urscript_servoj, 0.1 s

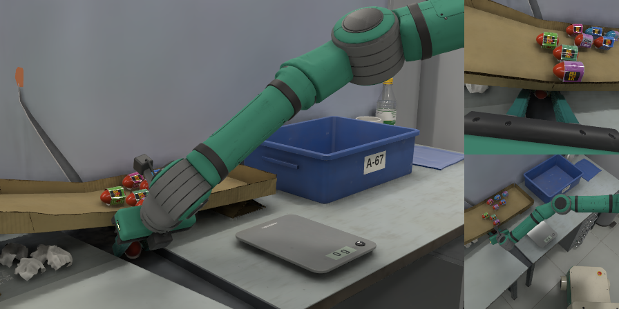R joints -77 77 -122 48 -133 70 -63, 142 831 753, 64 45 -63, 56 -83 -1, 46. Camera -809 585 1181, 97 6 -25, 6 -100 -1
servoj([-1.3356, 1.3491, -2.1342, 0.8444, -2.3294, 1.2300, -1.0927])
rq_move(163)

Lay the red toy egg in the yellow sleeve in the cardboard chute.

servoj([-1.3354, 1.3485, -2.1350, 0.8444, -2.3308, 1.2285, -1.0921])
